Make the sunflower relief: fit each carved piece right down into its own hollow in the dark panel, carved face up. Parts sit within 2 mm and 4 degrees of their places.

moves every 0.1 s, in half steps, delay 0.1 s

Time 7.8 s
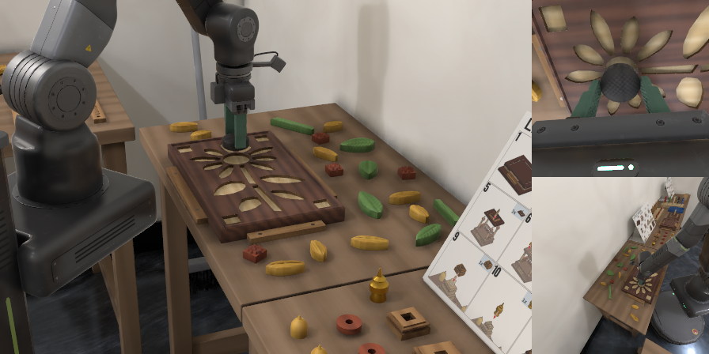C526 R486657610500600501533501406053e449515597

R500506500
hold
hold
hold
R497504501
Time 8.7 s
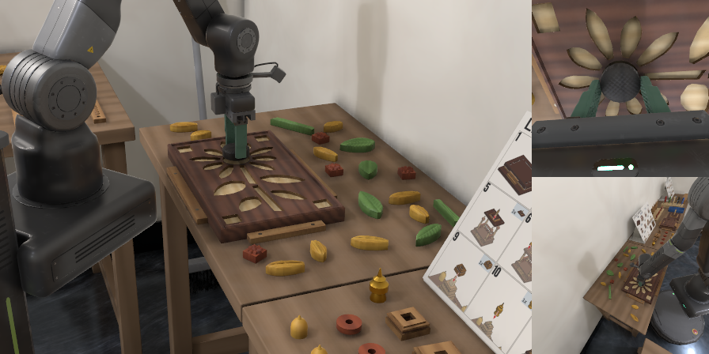C526 R486661611500600500533500406053e451517599

R498510499
R498510499
R500510500
R500506500
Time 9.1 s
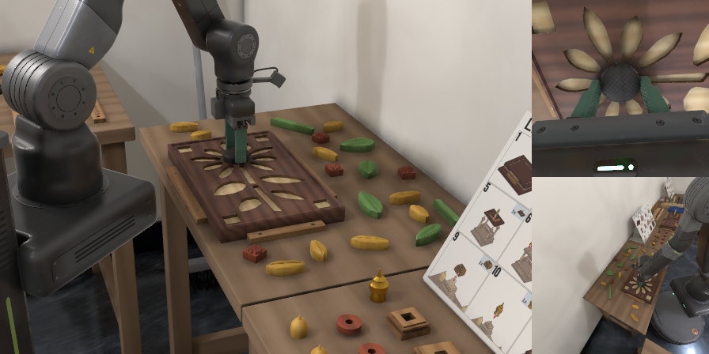C526 R486663611500600500533500406053e453519601

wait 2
R498500499500500500514
R498500499500500500507
R498498499
hold
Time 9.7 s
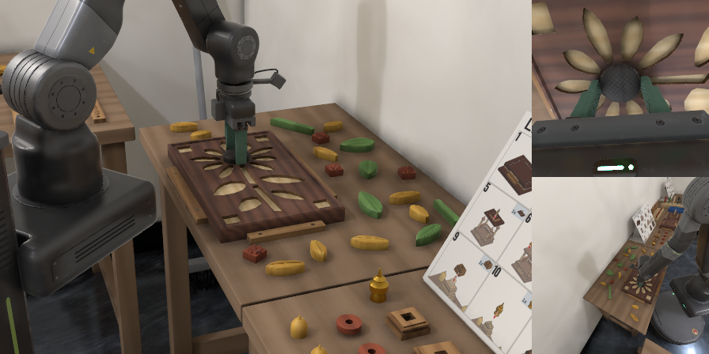C526 R486663611500600500533500406064e453519601

hold
hold
R498494499
R498488499
R498476499
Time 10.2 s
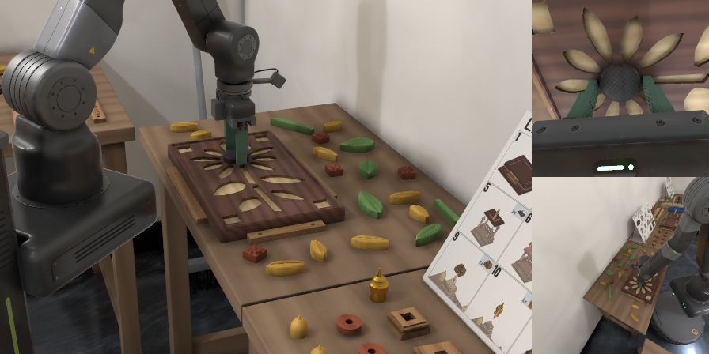C526 R486663611500600500533500406060e453518601

R496464507
R481452533500496500500
R464446562500492500481
R450460587500488500500
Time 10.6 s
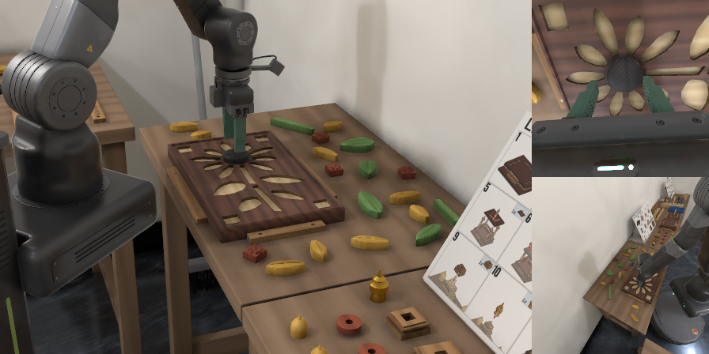C526 R484654616500600500535500406060e442513597

R442482600500486500500
R439498606500488500500
R440510604499488502500
R450528587501488503500
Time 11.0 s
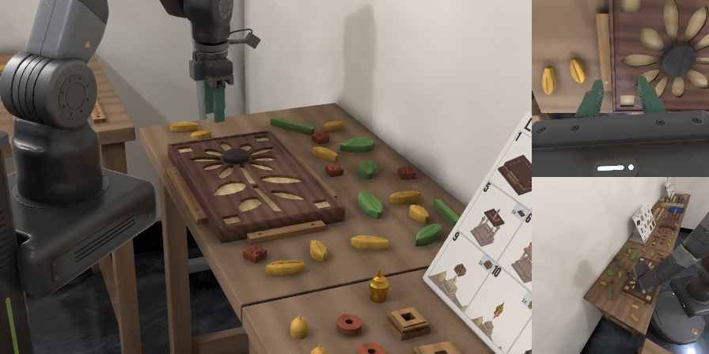C526 R471650638501600499543499410041e434514606

R463540564502492501500
R480540535
R493532512
R500516500
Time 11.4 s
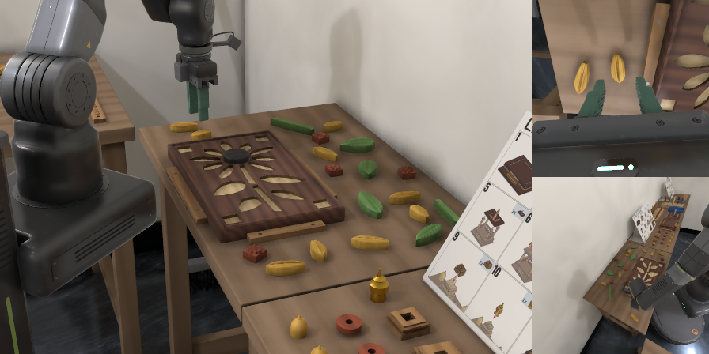C526 R465658650500600499548499412041e433520616

R499504497
hold
hold
R500514500500498500500
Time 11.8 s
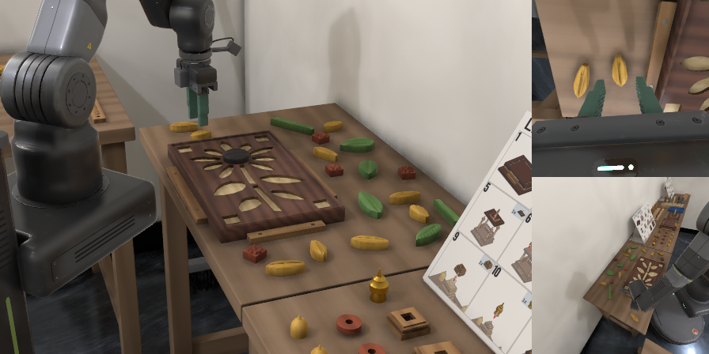C526 R465660650500600500548500412041e434520617

R500528500
R500534500
R498532499
R498522499
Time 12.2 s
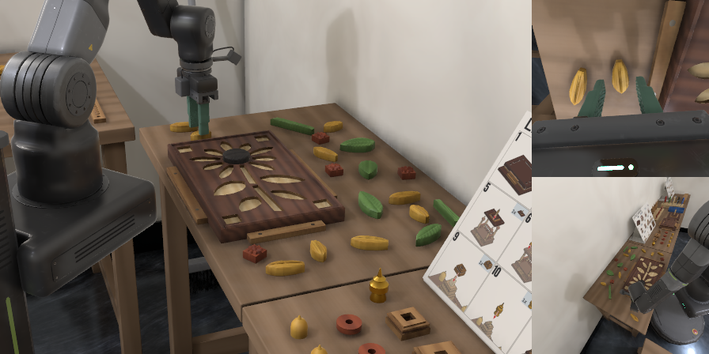C526 R465667650500600500549500413041e436524622

R499512497500500500478
hold
R501502498
hold
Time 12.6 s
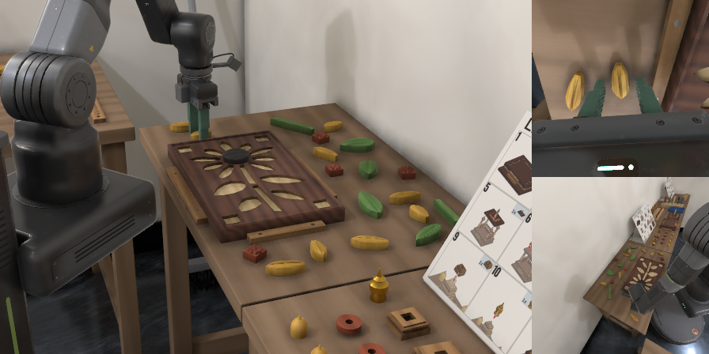C526 R465668650500600500549500413040e436526623

R498500499
hold
hold
R499498497500500500494
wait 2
R500482500
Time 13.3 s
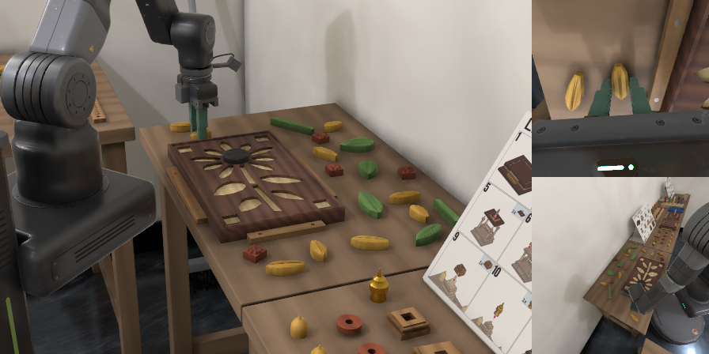C526 R465668650500600499549500413024e436526624

R499460497
R501432487503498499500
R506414469500496500500
R513424434500494500500
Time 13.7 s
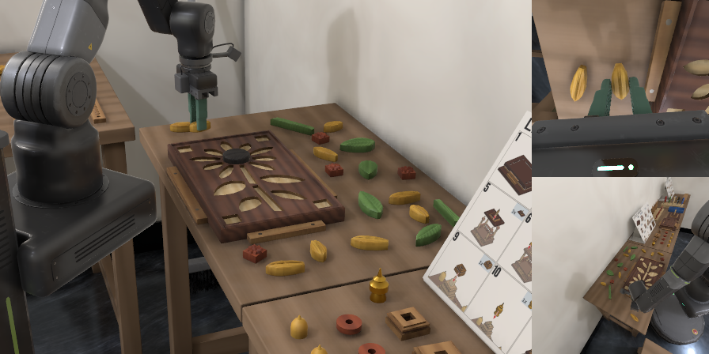C526 R465658648500600501550500413024e433517612

R519450403500490500500
R522474386500490500500
R523490380497490501500
R524504378498488499500
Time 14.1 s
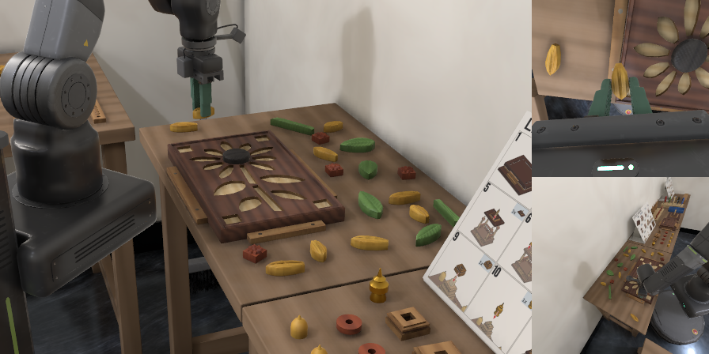C526 R469648627500600501555501417024e433509595

R523516384498490499500
R518530404498492499500
R514542432498494499500
R508542463
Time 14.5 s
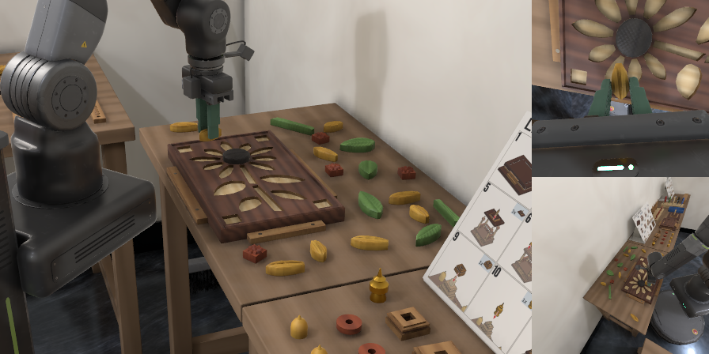C526 R474652604500600501561501421024e440510591

R503534488
R501518498
R498506499
R498500499
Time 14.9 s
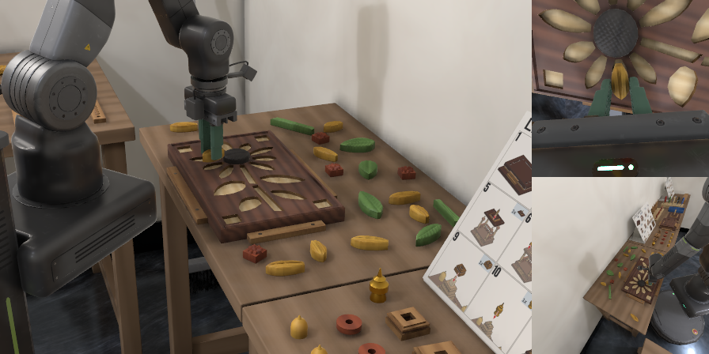C526 R475658601500600500562500421024e445512594

hold
hold
hold
R498502499
R498508499
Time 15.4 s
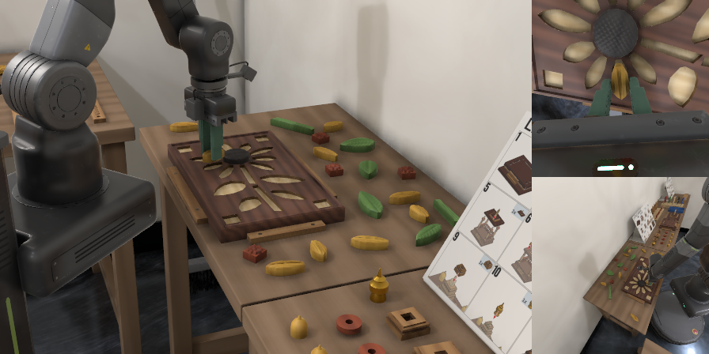C526 R475659601500600500562500421024e445513595

R497510501
R497510501
R498510499
R500510500
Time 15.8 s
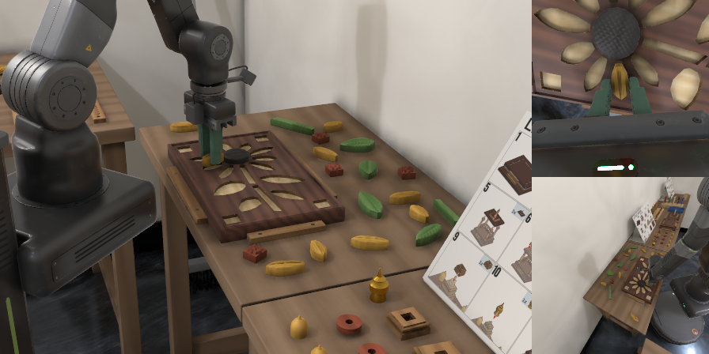C526 R474661601500600500562500421024e446514596

R500510500
R498510499
R498510499
hold
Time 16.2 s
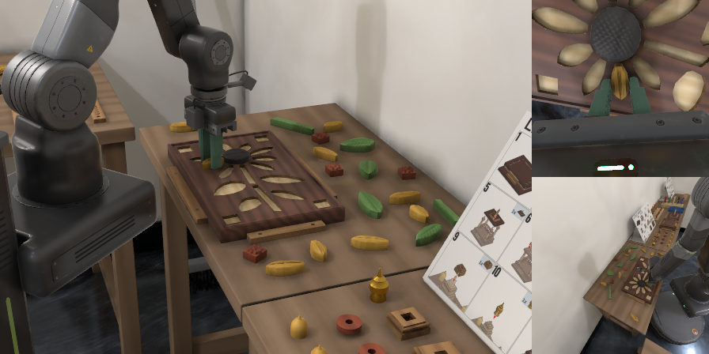C526 R474664601500600500562500421024e449516599

hold
R500502500500500500514
R500500500500500500507
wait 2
R498498499
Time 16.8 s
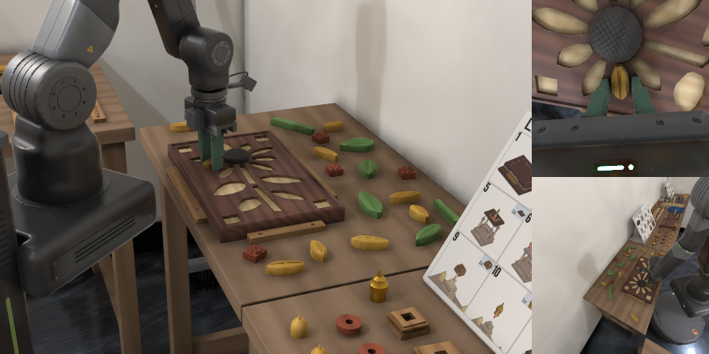C526 R474664602500600500562500421038e449516599

hold
R498494499
R498490499
R500476500
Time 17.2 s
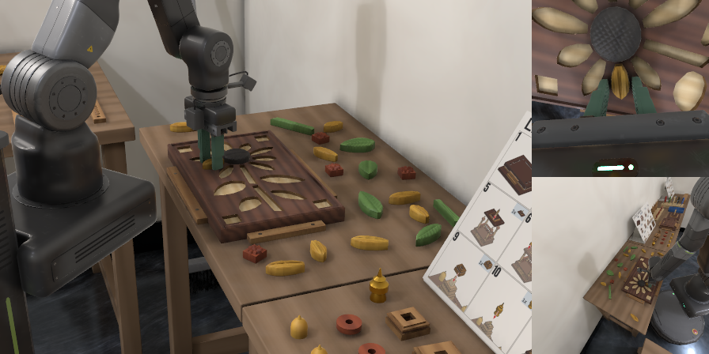C526 R474663601500600500562500421031e448515598

R505462503
R528450523
R555444545500502500513
R579460564500504500500
